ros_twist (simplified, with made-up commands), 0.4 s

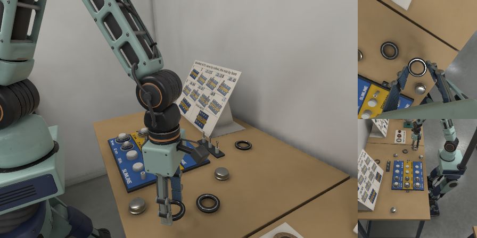R 321 -238 49, 0 0 -100, -71 -70 0, 59. Base. Camera 188 -591 435, 39 83 -40, 89 -45 -6

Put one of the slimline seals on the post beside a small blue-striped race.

twist: {linear: {x: -0.008, y: 0.200, z: 0.054}, angular: {x: 0.00, y: 0.00, z: 0.00}}
gripper: {position: 0.059}
cmd_vel: {linear: {x: 0.000, y: 0.000}, angular: {z: 0.000}}
